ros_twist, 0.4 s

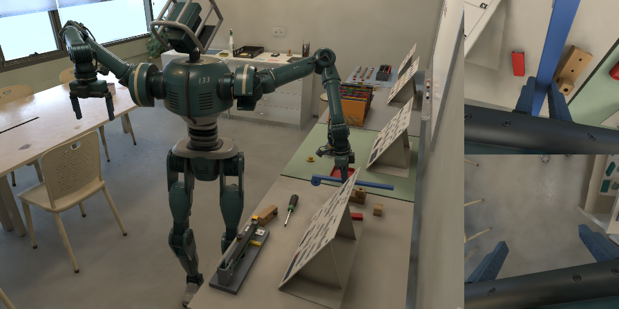R 390 -253 483, 0 0 -100, 0 100 0, 110. L 121 617 142, 1 20 -98, -99 15 2, 21. Base. Camera 1439 435 925, -87 -18 -46, -19 98 -3

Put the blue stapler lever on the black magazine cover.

right_twist: {linear: {x: 0.000, y: 0.000, z: 0.000}, angular: {x: 0.00, y: 0.00, z: 0.00}}
right_gripper: {position: 0.110}
left_twist: {linear: {x: 0.119, y: -0.129, z: 0.176}, angular: {x: -0.06, y: -0.01, z: 0.50}}
left_gripper: {position: 0.012}
cmd_vel: {linear: {x: 0.000, y: 0.000}, angular: {z: 0.000}}
